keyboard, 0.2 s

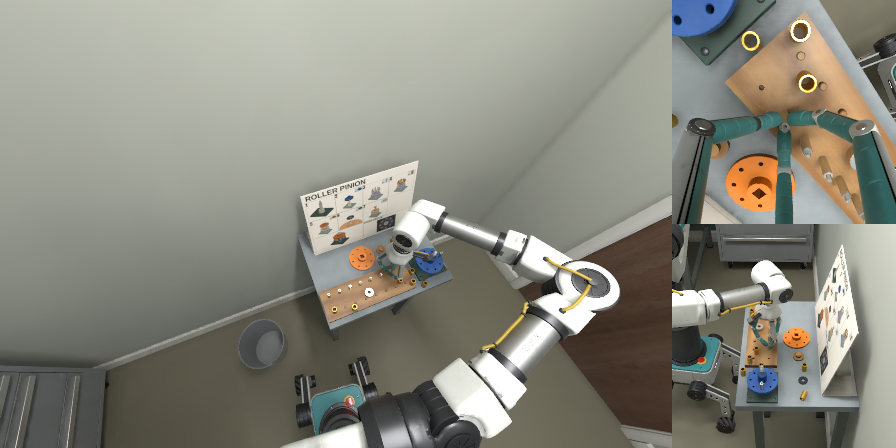R 195 877 331, 0 100 0, -74 0 -68, 8, tips 0 -9 201, 9 6 201, -10 6 200. Base. Camera 1723, 0 86 52, 100 0 0

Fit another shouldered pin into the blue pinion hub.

> x8 thumb 0 7 -2 index -9 -6 -4 middle 9 -5 -3
